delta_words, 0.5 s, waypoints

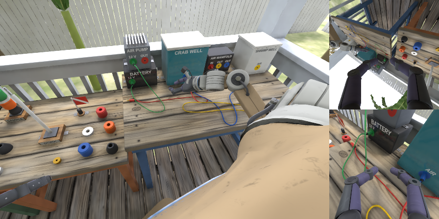R 47 460 572, -60 56 58, 60 -16 78, 28, tips 0 -22 146, 0 22 147. L -259 323 85, 37 63 68, -81 57 -8, 27, tips 0 22 146, 0 -21 146. Base. Head -42 48. Camera 1379, 0 74 67, 100 0 0

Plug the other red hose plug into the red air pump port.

R left 122 up 9 near 67 tipnear 4 ccw 16 tipleft 4 open 1t500500500i500500500 L right 0 open 1t500500500i500500500 B500500500
